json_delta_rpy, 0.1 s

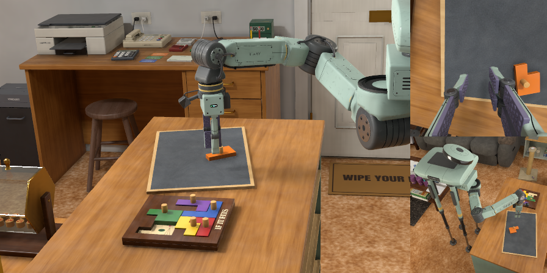R 660 -51 93, 0 0 -100, 34 -94 0, 34. Base. Camera 290 1565 757, 22 -91 -36, -98 -21 -6

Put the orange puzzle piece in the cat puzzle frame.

{"arm": {"position": {"x": 1.4, "y": -23.2, "z": 0.2}, "rotation": {"roll": 0.1, "pitch": 0.3, "yaw": 0.7}}}
